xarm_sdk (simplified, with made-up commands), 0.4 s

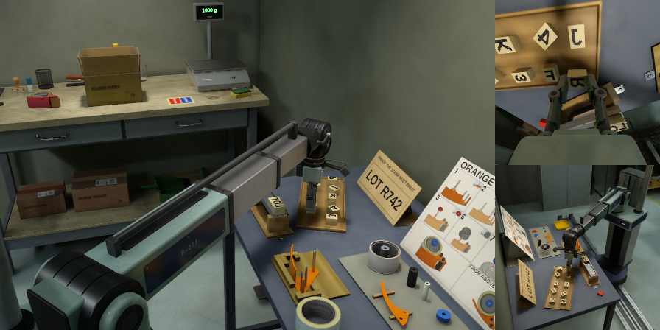R 799 166 68, 1 0 -100, -83 -56 -1, 32. Base. Camera -143 -576 773, 61 66 -44, 74 -68 0
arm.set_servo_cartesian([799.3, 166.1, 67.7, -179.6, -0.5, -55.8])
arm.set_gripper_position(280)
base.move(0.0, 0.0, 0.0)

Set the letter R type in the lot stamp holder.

arm.set_servo_cartesian([752.0, 218.0, 126.3, -174.0, -2.5, -91.3])
arm.set_gripper_position(3)
base.move(-0.1, -0.2, 0.0)
